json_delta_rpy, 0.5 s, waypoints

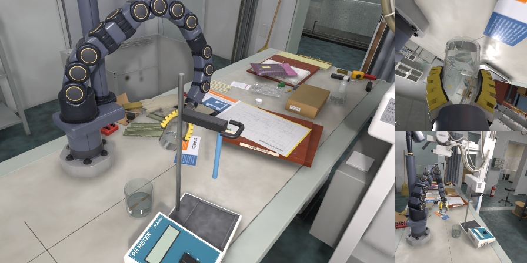R 196 205 119, 9 -76 -64, 80 44 -41, 62. Camera 735 -352 656, -52 64 -57, 75 66 6

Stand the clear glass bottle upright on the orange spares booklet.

{"arm": {"position": {"x": -13.7, "y": 80.7, "z": -10.3}, "rotation": {"roll": 9.4, "pitch": -17.7, "yaw": -0.6}, "grip": 0.58}}
